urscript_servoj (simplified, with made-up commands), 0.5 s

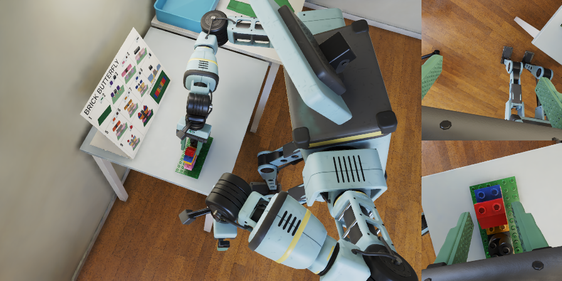R joints 104 22 -92 105 -105 67 15, 460 19 884, 11 32 -94, 94 -35 0, 46. L joints 15 127 28 111 130 -90 34, 385 355 1176, 0 0 -100, 0 -100 0, 110. Torso joints 427. Base. Camera 458 553 2023, -6 -45 -89, -100 2 5
right: servoj([1.8236, 0.3837, -1.6117, 1.8337, -1.8394, 1.1745, 0.2637])
right: rq_move(148)
left: servoj([0.2676, 2.2253, 0.4920, 1.9447, 2.2712, -1.5669, 0.5932])
left: rq_move(0)
set_torso([0.427])
set_base([0.000, 0.000, 0.0000])

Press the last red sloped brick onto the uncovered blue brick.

right: servoj([1.9011, 0.3584, -1.5790, 1.8894, -1.7550, 1.2964, 0.3285])
left: servoj([0.2683, 2.2233, 0.4904, 1.9455, 2.2699, -1.5669, 0.5926])
set_base([0.000, 0.000, 0.0001])
